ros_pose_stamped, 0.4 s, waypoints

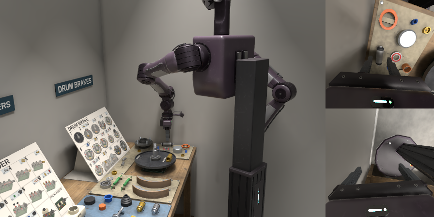R 26 -234 726, 0 -1 -100, -71 71 -1, 110. L 441 -49 917, 0 1 -100, -62 78 1, 43. Base. Camera -675 1167 1502, 67 -70 -24, -73 -68 -2
right_pose: {position: {x: 0.0264, y: -0.2344, z: 0.7263}, orientation: {x: 0.382, y: -0.924, z: 0.004, w: 0.002}}
right_gripper: {position: 0.1100}
left_pose: {position: {x: 0.4412, y: -0.0490, z: 0.9166}, orientation: {x: -0.329, y: 0.944, z: 0.004, w: 0.000}}
left_gripper: {position: 0.0426}
base: {forward: 0.0000, left: 0.0000, turn_left: 0.000}

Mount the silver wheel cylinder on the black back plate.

right_pose: {position: {x: 0.0263, y: -0.2340, z: 0.7264}, orientation: {x: 0.382, y: -0.924, z: 0.004, w: 0.002}}
left_pose: {position: {x: 0.4438, y: -0.0483, z: 0.8768}, orientation: {x: -0.322, y: 0.947, z: 0.001, w: 0.002}}
